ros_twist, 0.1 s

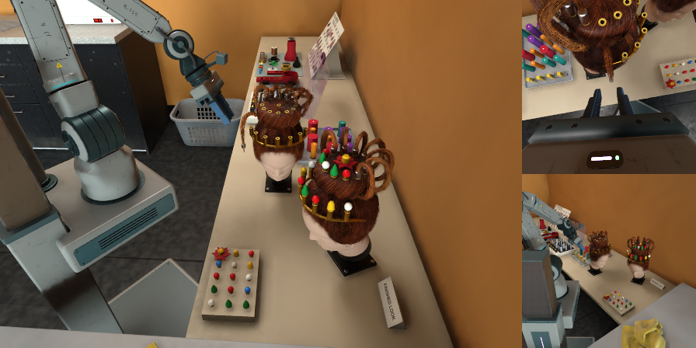R 377 -128 228, 27 -42 -87, -84 -54 0, 28. Base. Camera -176 -779 674, 57 55 -61, 68 -74 -2

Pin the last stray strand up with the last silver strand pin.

twist: {linear: {x: 0.030, y: -0.032, z: -0.132}, angular: {x: -0.02, y: 0.01, z: -0.93}}
gripper: {position: 0.028}
cmd_vel: {linear: {x: 0.000, y: 0.000}, angular: {z: 0.00}}
